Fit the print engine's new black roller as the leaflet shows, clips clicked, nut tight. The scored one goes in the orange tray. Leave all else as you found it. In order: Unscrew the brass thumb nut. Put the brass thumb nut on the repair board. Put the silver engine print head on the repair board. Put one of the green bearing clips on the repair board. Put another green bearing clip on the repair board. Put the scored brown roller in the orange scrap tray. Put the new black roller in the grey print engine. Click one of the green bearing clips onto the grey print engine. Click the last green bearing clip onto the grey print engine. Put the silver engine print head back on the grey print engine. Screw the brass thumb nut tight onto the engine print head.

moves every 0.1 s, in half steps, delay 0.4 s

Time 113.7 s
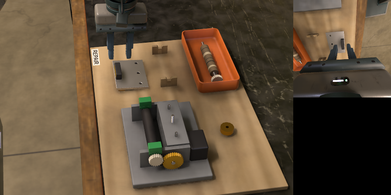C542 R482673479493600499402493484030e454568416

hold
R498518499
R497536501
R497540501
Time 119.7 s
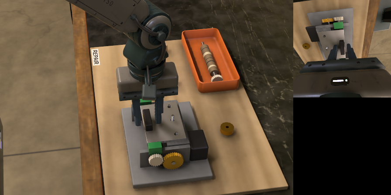C542 R499673426501600500401501485030e442558389

R589482522
R610494526
R612498527
R612502527501500498500
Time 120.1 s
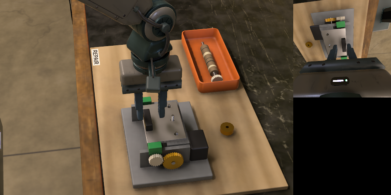C542 R502669426500600500401500485043e441557389

R609512528
R591540523
R567564518
R536566509
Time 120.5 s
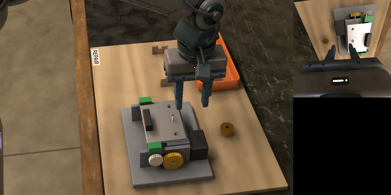C542 R524667432499600500401499485042e456566390

R514550503
R500524500
hold
hold
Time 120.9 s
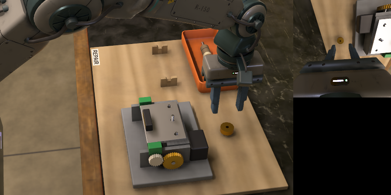C542 R540675436499600500401500484042e471580395

hold
R502514501
R502526501
R500538500
